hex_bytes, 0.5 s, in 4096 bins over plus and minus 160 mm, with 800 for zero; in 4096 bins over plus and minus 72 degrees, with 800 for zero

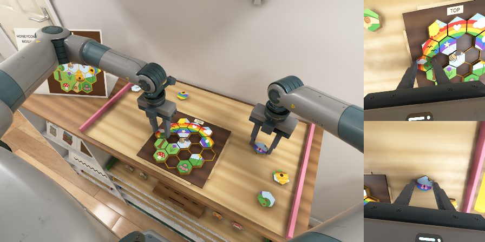R 259 640 422, 0 100 0, 79 0 -61, 56. L -106 637 496, 0 100 0, 87 0 -49, 45. Base. Camera 674, -3 76 65, 100 4 0

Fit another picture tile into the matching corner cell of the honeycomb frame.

7F7804810800800800905800802810800800800BA5800800800
